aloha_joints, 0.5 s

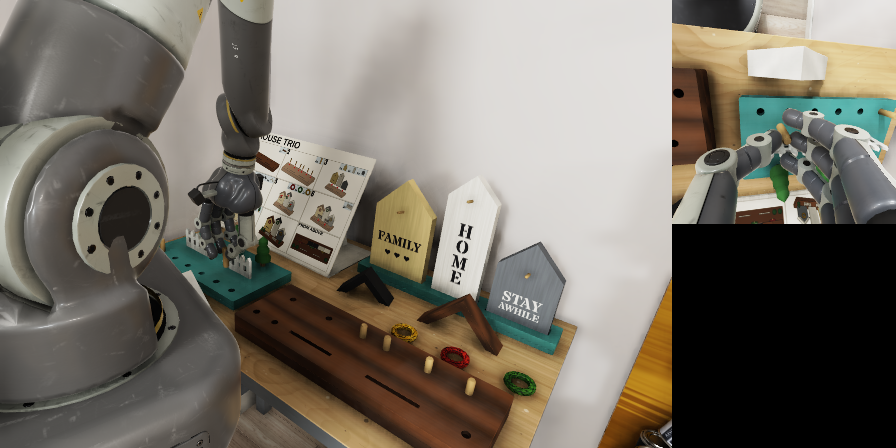R joints -33 34 18 114 -10 32 -63, 369 413 108, -6 17 -98, -24 95 18, 7, tips 0 -14 175, 30 7 176, 0 16 179, -30 7 176. Torso joints 801. Base. Camera 41 -315 492, 60 71 -38, 78 -62 8
[-0.573, 0.601, 0.319, 1.995, -0.180, 0.559, -1.101, 0.04, 0.000, -0.014, 0.175, 0.030, 0.007, 0.176, 0.000, 0.016, 0.179, -0.030, 0.007, 0.176, 0.801, 0.000, 0.000, 0.000]

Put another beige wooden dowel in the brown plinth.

[-0.272, 0.551, 0.370, 2.101, -0.178, 0.560, -1.345, 0.00, 0.000, -0.006, 0.173, 0.030, 0.006, 0.176, 0.000, 0.006, 0.176, -0.030, 0.006, 0.176, 0.801, 0.000, 0.000, 0.000]
